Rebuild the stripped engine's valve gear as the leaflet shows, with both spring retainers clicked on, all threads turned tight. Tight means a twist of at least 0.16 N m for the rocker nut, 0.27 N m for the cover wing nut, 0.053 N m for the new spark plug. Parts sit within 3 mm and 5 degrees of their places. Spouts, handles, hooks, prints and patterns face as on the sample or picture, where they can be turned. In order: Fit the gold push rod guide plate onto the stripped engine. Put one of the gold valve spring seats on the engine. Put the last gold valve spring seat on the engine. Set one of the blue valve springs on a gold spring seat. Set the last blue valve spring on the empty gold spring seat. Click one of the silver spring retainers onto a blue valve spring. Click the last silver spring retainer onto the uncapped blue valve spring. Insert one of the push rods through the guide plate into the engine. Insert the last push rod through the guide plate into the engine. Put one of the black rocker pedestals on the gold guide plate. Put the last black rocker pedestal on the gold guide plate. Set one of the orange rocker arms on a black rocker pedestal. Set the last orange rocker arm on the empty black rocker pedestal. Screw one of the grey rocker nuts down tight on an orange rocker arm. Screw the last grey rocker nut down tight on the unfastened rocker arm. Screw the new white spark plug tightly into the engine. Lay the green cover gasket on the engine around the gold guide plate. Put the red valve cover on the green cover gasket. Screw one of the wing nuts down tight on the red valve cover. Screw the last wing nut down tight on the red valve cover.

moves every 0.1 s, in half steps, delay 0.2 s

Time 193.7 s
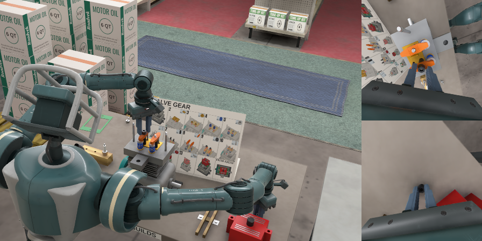C531 R590779543500600501549501413015e555701480 L478714580501600500415501447026e403671582

R445414519500480500500 L458452522500474500500e462474503
R438410523498478500500 L448468531500474500497e451480510
R432410525498476500500 L440490541500472500500e438492517
R428412528500476500500 L434508551500468500500e433504522
R426414526500476502500 L432528558500466500500e430514525
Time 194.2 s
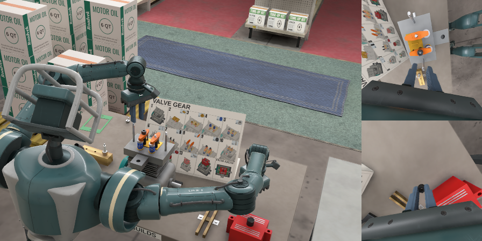C531 R577759548500600501562501422015e554694477 L468703585501600501427501431023e393666583

R424416527499474502500e494464516 L430544560500464500500e430522525
R422416527498474500500e491462523 L434556559498462500500e434528524
R422418527500474500500e490462525 L439562556498462500500e439530521
R420422528500474500500 L445570552500464500500e445532518
R418424528500474500500 L448576550500464500500e450534514
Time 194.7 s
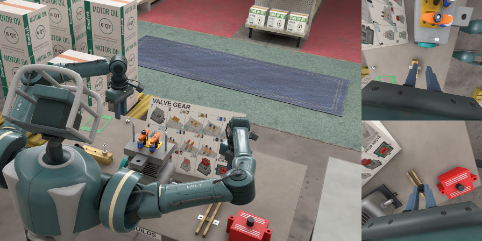C531 R557736555500600501578500438015e552686481 L451713600501600500453501412023e376672589

R414426529500472500500 L450580547500462500500
R414430527500472502500 L453582544500462500500
R412432527500472502500 L460586540500464500500
R409434530500472500500 L465590535500464500500
R405440531500470500500e465454552 L474584527500468502500e483530506
